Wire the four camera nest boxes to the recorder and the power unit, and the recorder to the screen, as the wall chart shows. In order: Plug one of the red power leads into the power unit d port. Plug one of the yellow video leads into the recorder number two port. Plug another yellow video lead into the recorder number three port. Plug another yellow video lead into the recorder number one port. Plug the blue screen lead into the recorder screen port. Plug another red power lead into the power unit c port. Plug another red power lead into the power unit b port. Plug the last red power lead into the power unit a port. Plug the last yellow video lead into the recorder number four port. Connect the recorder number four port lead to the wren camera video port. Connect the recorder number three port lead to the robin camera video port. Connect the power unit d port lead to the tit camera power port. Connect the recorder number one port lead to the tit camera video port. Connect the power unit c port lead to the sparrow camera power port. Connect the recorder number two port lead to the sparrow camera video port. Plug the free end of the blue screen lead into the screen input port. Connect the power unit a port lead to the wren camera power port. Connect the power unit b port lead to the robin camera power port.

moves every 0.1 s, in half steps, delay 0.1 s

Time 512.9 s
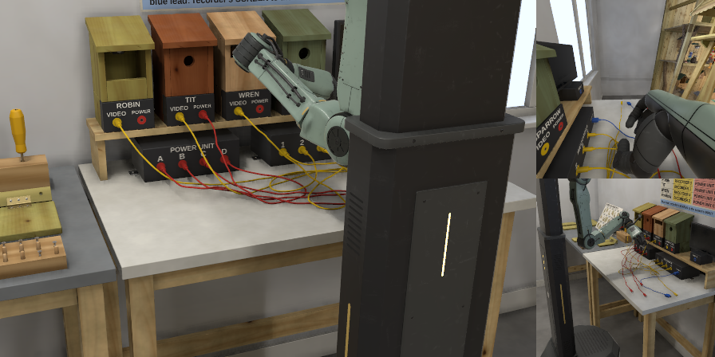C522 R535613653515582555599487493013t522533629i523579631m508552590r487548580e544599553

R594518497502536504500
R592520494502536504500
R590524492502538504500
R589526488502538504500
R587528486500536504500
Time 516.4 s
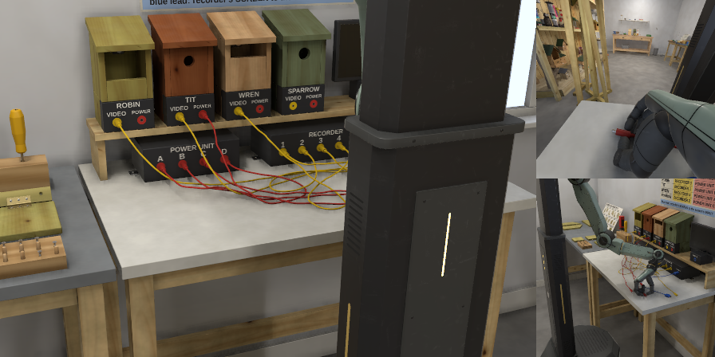C522 R626660637551586508515500401006t523537629i524573631m508552590r487548580e560592584

Rt499502500i500495500
Rt499503500i501495500
Rt499503500i501495500
Rt499500500i500499500
Rt499503499i500496498m500500499r500500499
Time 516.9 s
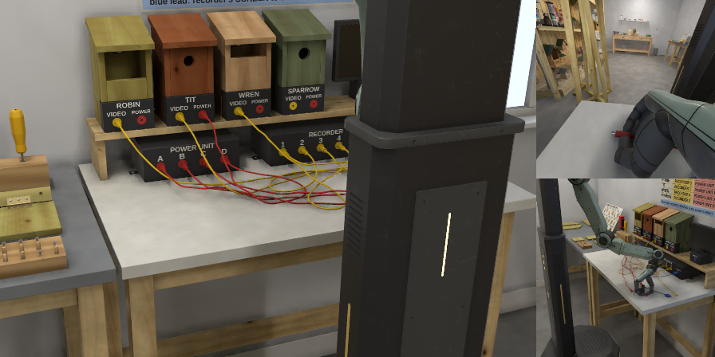C522 R626660637551586508515500401001t523540629i525567631m508552590r487548580e560592584

R498498498t500507497i501493496m500499496r500500497
R496490498500498500500t500511496i502490495r500500496
R494474499500494498500t501509497i502492496m500500496
R490460497500490498500t500506498i501495498m500500496r500500497
R483452496500482500500t500505498m500500496r500500497
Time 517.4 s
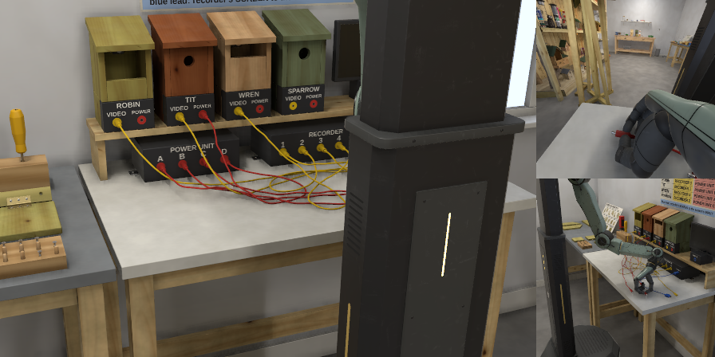C522 R625654637551586510520500402000t523541629i525565631m508552584r487548575e558593581

R477452495500478500500t500506497m500500496r500500497
R479462496500480500500t501507497i501493496m500500496r500501497
R486476498500486500500t501508497m500500496r500501497
R492488499500492498500t500507497m500500497r500501497
R496494498500494498500t500506497i501494497m500501497r500501497
